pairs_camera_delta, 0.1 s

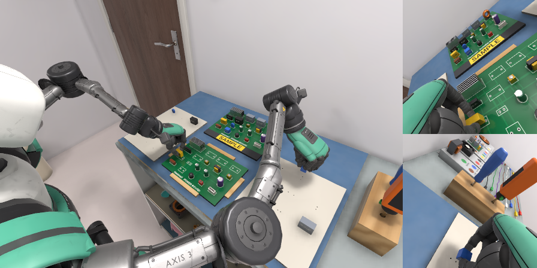R 301 93 580, 10 76 64, 72 39 -57, 4, tips 15 32 124, 16 58 125, 7 45 63, -10 43 56, -22 42 51. L -79 59 711, 10 75 65, -67 53 -51, 1, tips 15 -35 124, 16 -57 125, 6 -45 63, -10 -42 56, -22 -42 51. Base. Camera 551, -10 -76 -64

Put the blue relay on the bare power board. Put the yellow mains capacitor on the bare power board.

R: position x=+0 y=+0 z=+0 grip=-4 thumb thumb_x=+2 thumb_y=+12 thumb_z=-3 index index_x=+2 index_y=-12 index_z=-5 middle middle_x=+0 middle_y=+0 middle_z=+0 ring ring_x=+0 ring_y=+0 ring_z=+0 little little_x=+0 little_y=+0 little_z=+0 | L: position x=+0 y=+1 z=+1 rotation rx=-0.1 ry=-0.2 rz=+0.0 grip=-1 thumb thumb_x=+1 thumb_y=-12 thumb_z=-4 index index_x=+2 index_y=+12 index_z=-5 middle middle_x=+0 middle_y=+0 middle_z=+0 ring ring_x=-1 ring_y=+0 ring_z=+1 little little_x=+0 little_y=+0 little_z=+0 | base forward=+0 left=+0 turn_left=+0.0
